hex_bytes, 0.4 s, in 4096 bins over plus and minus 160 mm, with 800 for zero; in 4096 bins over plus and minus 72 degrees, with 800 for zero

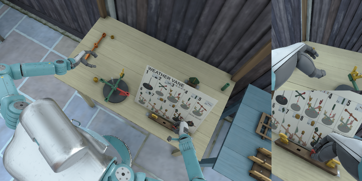R 221 1208 217, -32 93 20, 51 -1 86, 5, tips 15 36 125, 24 56 126, 6 55 126. L -267 1112 615, 76 65 -1, -1 0 -100, 56, tips 15 -11 124, 21 -82 126, 4 -83 125. Base. Camera 1266, -1 94 35, 100 1 0

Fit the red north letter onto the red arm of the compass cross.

8158017CE800800800FFF80C8AB7CF7F87E27EA8017B87DC7FB80D7FD800800800696800800800800800800800800800800800800
